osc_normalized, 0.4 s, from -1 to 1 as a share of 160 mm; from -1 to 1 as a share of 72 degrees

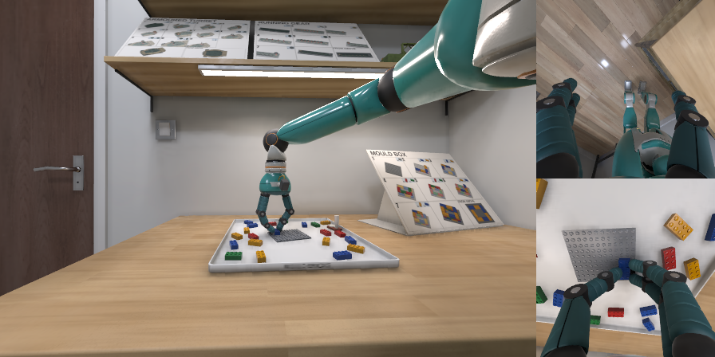R 490 -434 29, 0 2 -100, 46 89 1, 8, tips 0 -13 145, 12 12 146, -12 12 146. L 470 156 219, 0 0 -100, 0 -100 0, 126, tips 0 75 145, 12 -74 147, -12 -74 147. Base. Head -46 0. Camera 158 -65 160, 70 -72 0, -72 -70 0

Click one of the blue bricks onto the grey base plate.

[0.002, 0.002, -0.002, 0.000, 0.000, 0.000, 0.73, 0.000, -0.046, 0.005, 0.000, 0.045, 0.005, 0.000, 0.045, 0.005, 0.000, 0.000, 0.000, 0.000, 0.000, 0.000, -1.00, 0.000, 0.000, 0.000, 0.000, 0.000, 0.000, 0.000, 0.000, 0.000, 0.000, 0.000, 0.000, 0.000, 0.000]
